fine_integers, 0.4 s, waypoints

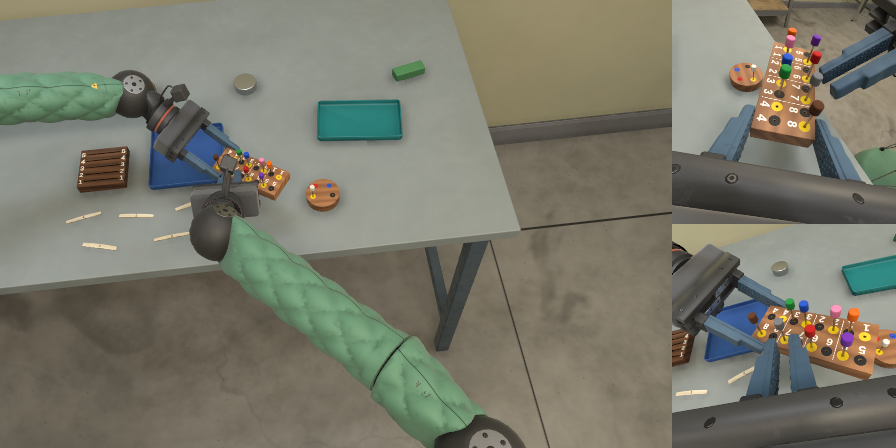R 752 353 156, 59 64 -49, 73 -68 0, 12. L 779 414 127, 25 -83 -49, -96 -29 0, 60. Camera 407 -262 1074, 37 37 -85, 68 -73 -2
75197,35259,15603,-22129,-9588,-12866,1162,77901,41363,12740,18424,-13685,10711,5974

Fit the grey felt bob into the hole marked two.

75335,35097,15533,-22130,-9587,-12867,1162,77992,41198,12708,18393,-13677,10725,4973
